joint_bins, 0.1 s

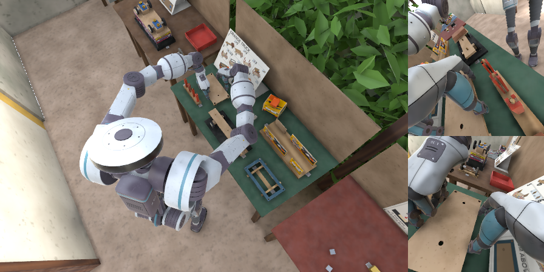R joints 64 19 -42 56 71 -65 -28, 853 -83 52, -17 15 -97, 69 73 0, 62, tips 16 2 154, 19 115 155, 9 54 85. L joints 88 15 -97 49 124 -79 -108, 755 10 51, 3 -3 -100, 69 73 0, 58, tips 27 -4 155, 24 -111 157, 9 -54 80. Torso joints 542. Base. Camera -184 -426 1574, 37 20 -91, 30 -95 -9

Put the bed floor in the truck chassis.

127 131 129 136 128 125 133 139 128 128 128 128 128 128 128 128 128 130 131 128 136 128 129 133 141 128 128 128 128 127 128 128 128 129 128 128 128 128
